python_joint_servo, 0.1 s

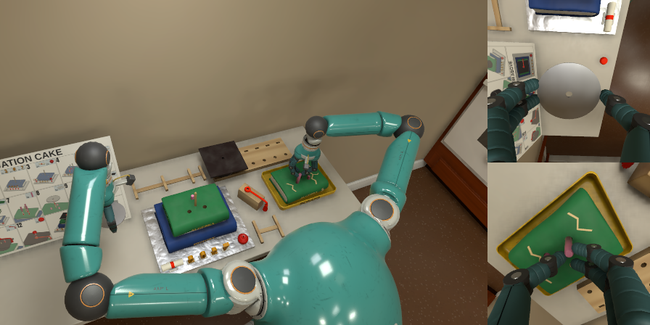R joints 124 87 -84 128 105 -85 14, 412 -231 107, 0 -1 -100, 61 79 0, 5, tips 0 -11 145, 12 12 146, -12 9 145. L joints 126 104 -75 98 -71 109 -160, 441 437 237, 0 1 -100, -100 9 0, 78, tips 0 50 146, 12 -46 147, -12 -46 147. Torso joints 367. Base. Camera -171 463 1133, 52 -39 -76, -48 -87 11
right.servo_j([2.161, 1.521, -1.464, 2.225, 1.840, -1.481, 0.244])
right.gripper.move(0.005)
right.move_thumb(0.000, -0.011, 0.145)
right.move_index(0.012, 0.012, 0.146)
right.move_middle(-0.012, 0.009, 0.145)
left.servo_j([2.205, 1.821, -1.305, 1.713, -1.239, 1.897, -2.791])
left.gripper.move(0.078)
left.move_thumb(0.000, 0.050, 0.146)
left.move_index(0.012, -0.046, 0.147)
left.move_middle(-0.012, -0.046, 0.147)
torso.move(0.367)
base.move(0.000, 0.000, 0.000)

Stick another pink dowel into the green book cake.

right.servo_j([2.220, 1.524, -1.456, 2.203, 1.895, -1.525, 0.233])
right.gripper.move(0.002)
right.move_thumb(0.000, -0.010, 0.144)
right.move_index(0.012, 0.009, 0.145)
right.move_middle(-0.012, 0.010, 0.145)
left.gripper.move(0.063)
left.move_thumb(0.000, 0.047, 0.146)
left.move_index(0.012, -0.043, 0.147)
left.move_middle(-0.012, -0.044, 0.147)
